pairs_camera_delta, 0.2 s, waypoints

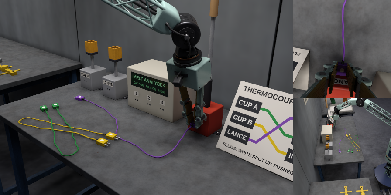R 168 78 1125, 16 82 55, -74 -27 62, 25. Base. Camera 585, 0 -92 -39

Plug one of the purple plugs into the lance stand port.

position x=+0 y=+1 z=-1 rotation rx=+0.6 ry=+0.3 rz=-1.1 grip=-25
